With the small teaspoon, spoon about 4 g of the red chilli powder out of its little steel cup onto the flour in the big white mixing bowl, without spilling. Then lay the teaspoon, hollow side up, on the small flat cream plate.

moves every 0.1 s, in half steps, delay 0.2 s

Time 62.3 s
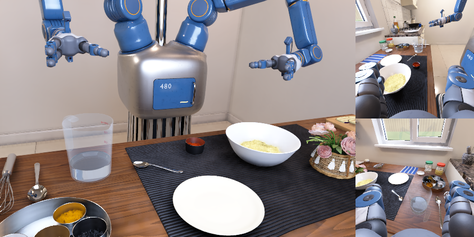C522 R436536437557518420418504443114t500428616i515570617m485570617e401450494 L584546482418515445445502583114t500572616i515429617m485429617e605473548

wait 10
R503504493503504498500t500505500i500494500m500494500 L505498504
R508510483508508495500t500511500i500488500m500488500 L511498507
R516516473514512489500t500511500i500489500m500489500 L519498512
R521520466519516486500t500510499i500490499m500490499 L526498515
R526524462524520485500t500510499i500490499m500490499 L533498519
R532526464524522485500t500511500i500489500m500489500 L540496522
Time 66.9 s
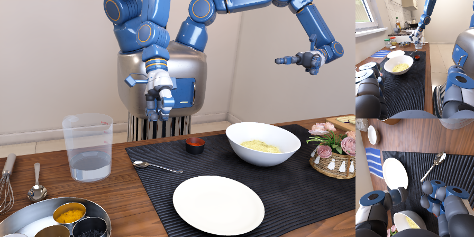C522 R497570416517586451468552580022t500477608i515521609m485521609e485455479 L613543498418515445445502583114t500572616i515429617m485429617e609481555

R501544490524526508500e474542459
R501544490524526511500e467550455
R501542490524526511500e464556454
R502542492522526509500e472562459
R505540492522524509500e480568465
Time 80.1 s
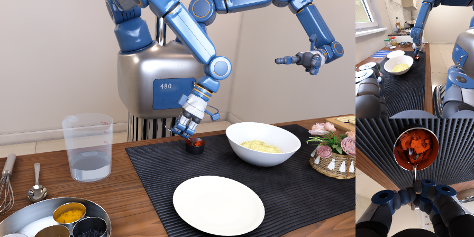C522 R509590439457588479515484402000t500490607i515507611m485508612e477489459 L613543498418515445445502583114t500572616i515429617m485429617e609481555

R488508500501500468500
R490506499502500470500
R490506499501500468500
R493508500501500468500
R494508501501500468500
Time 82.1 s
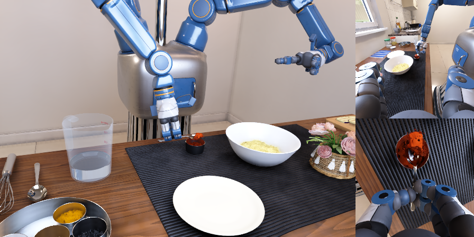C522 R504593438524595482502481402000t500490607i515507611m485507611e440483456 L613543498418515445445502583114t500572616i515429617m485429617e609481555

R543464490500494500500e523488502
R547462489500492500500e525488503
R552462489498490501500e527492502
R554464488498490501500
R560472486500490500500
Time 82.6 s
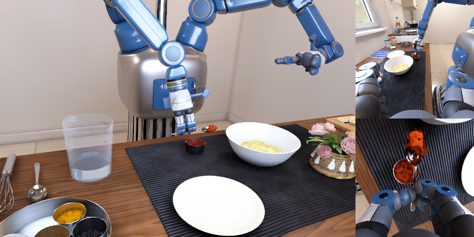C522 R514585435525595484508482402000t500490607i515507611m485507611e446480457 L613543498418515445445502583114t500572616i515429617m485429617e609481555

R566478485500490500500
R570486484500488500500
R573494485500488500500
R570498484500488500500
R563498484498490501500
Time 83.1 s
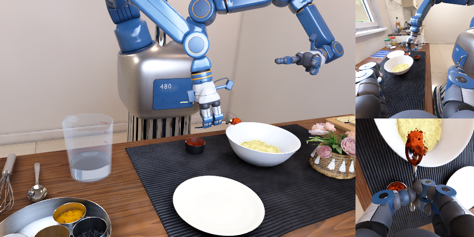C522 R532578431526596487518481403000t500490607i515507611m485507611e456483456 L613543498418515445445502583114t500572616i515429617m485429617e609481555

R549498488498492501500
R532498494500494500500
R515498498
hold
hold
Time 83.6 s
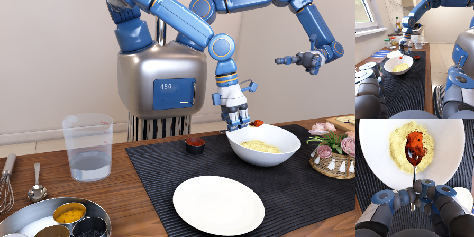C522 R547578428526596489527482406000t500490607i515507611m485507611e467491456 L613543498418515445445502583114t500572616i515429617m485429617e609481555

R500498496495496508500
R502496492492492517500
R506496491489490524500
R507494489486488527500
R507494489486486530500
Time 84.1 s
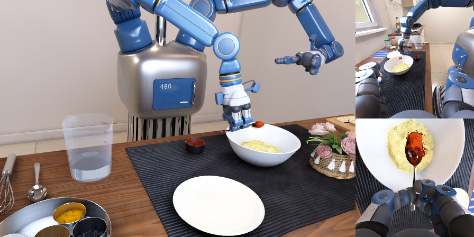C522 R548577427521597487531481407000t500490607i515507611m485507611e471491457 L613543498418515445445502583114t500572616i515429617m485429617e609481555

R508496490486486530500
R511496491486488530500
R514496491486488530500
R515494493483486530500
R516494495483486530500
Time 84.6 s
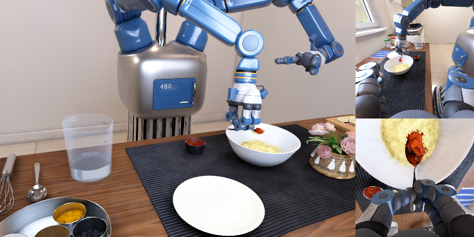C522 R550576424496597476548480414000t500490607i515507611m485507611e487492463 L613543498418515445445502583114t500572616i515429617m485429617e609481555

R517492501482486528500
R518490503481484526500
R518490503480484524500
R519490504480484524500
R520490506478484525500
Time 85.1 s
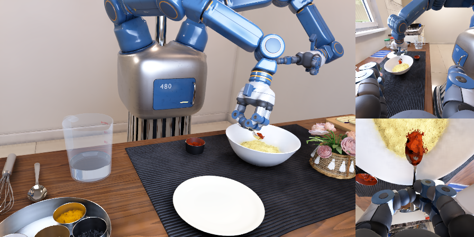C522 R555574423475587458564483425000t500490607i515507611m485507611e503497472 L613543498418515445445502583114t500572616i515429617m485429617e609481555

R520492509478484525500
R521492511480484524500
R522490512479486523500
R520486516476486522500
R518482517473486521500
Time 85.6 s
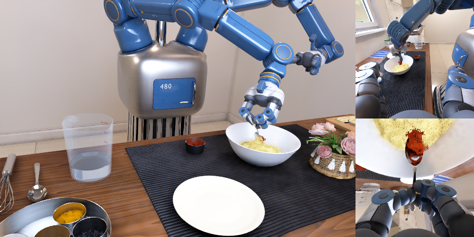C522 R561572424464570438579487440000t500490607i515507611m485507611e514504483 L613543498418515445445502583114t500572616i515429617m485429617e609481555

R518482517473486521500
R519484519475486520500
R517486520474486519500
R514486519474488519500
R513490518478490518500
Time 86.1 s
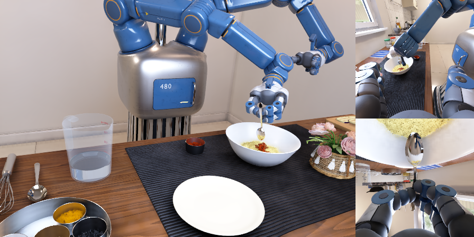C522 R566568429462544419588492454000t500490607i515507611m485507611e521509494 L613543498418515445445502583114t500572616i515429617m485429617e609481555

R511492514482490513500
R505496508490494506500
hold
hold
R484494501502504499500
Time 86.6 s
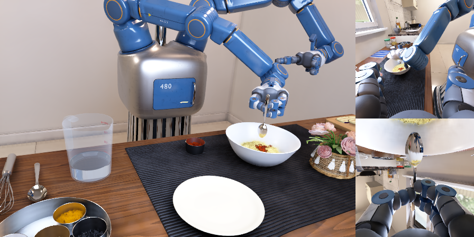C522 R570566433465523409593496463000t500490607i515507611m485507611e524514500 L613543498418515445445502583114t500572616i515429617m485429617e609481555

R465486501505510497500
R443476500507518493500
R427472501508522490500
R417474503508526490500
R412480503508528490500
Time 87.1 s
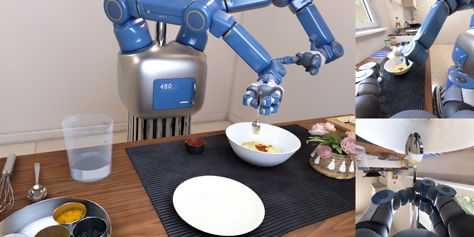C522 R563563433459527413590495456000t500490607i515507611m485507611e522505495 L613543498418515445445502583114t500572616i515429617m485429617e609481555

R409490503510528489500
R408498504510528489500
R412506506510528489500
R418514504508526490500
R428526505508524490500
